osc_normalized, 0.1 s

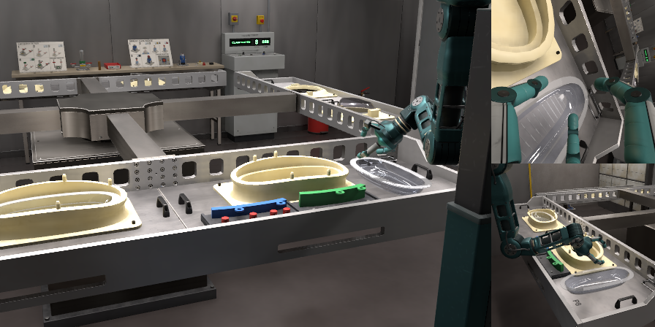R 507 -43 1036, 83 11 -55, 39 -82 42, 78, tips 0 -51 153, 39 23 153, -39 23 153. Base. Camera -1036 1012 1523, 89 -35 -29, -36 -93 0

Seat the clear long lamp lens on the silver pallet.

[-0.046, -0.158, -0.042, -0.054, -0.011, 0.063, 0.06, 0.000, 0.025, -0.007, -0.043, -0.032, -0.008, 0.043, -0.032, -0.008, 0.000, 0.000, 0.000]
